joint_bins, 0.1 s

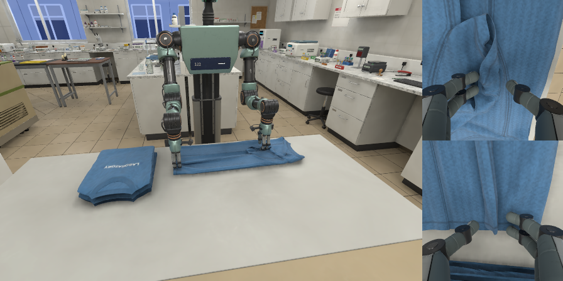R joints 20 -2 78 -2 -106 1, 497 -223 834, -14 0 -99, 99 0 -14, 39, tips 0 -29 145, 12 28 147, -12 28 147. L joints 6 0 98 0 -112 0, 418 238 841, -14 0 -99, -99 0 14, 40, tips 0 29 146, 12 -28 147, -12 -28 147. Torso joints 792. Base. Camera 1351 -172 1412, -87 12 -48, 14 99 -1

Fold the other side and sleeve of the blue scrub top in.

125 128 133 128 126 128 80 128 128 128 128 128 128 128 128 128 124 129 133 129 127 128 82 128 128 128 128 128 128 128 128 128 128 128 128 128
